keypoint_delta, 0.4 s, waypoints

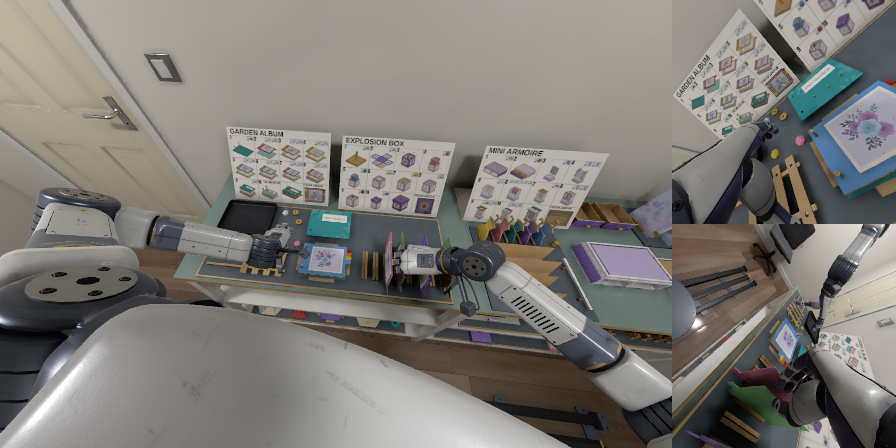R 211 618 274, 6 93 35, -99 2 11, 14, tips 15 33 124, 21 61 125, 4 61 125, -12 62 122, -28 64 109. L -174 686 369, -7 100 1, -7 0 -100, 96, tips 14 27 114, 21 -122 114, 4 -122 115, -12 -122 111, -28 -117 93. Base. Head 21 55. Camera 771, 0 82 58, 100 0 0

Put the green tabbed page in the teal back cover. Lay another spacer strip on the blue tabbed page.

R500500500505499500496500501t500500500i500500500m500500500r500500500l500500500 L397524505499499500497500500t501500500i500501499m500501501l500498497 B500500499 E500500
